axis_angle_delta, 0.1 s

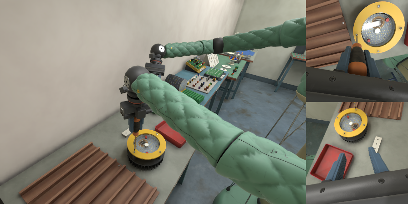R 833 -241 266, 8 70 -71, 99 -10 0, 50. L 884 73 229, 0 0 -100, -86 -51 0, 27. Base. Camera 841 551 658, -2 -85 -53, -100 -3 9

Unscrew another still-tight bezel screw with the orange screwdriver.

right position: 0.0 0.0 0.0
left position: 0.0 0.0 0.1; rotation: 0.00 0.00 -1.00 26.5; gripper: 0.0
base: 0.0 0.0 0.0
